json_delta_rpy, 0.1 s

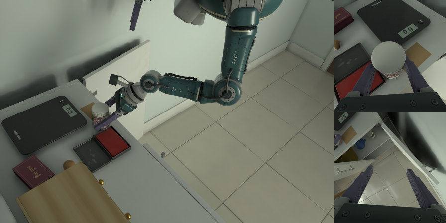R 322 -75 995, 20 23 -95, 10 -97 -21, 80. L 385 274 835, 70 14 -70, 20 -98 0, 57. Camera 208 901 1556, -5 -69 -72, -99 -5 11

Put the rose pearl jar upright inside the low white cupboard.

{"left": {"position": {"x": 0.0, "y": 0.1, "z": 3.0}, "grip": 0.59}}
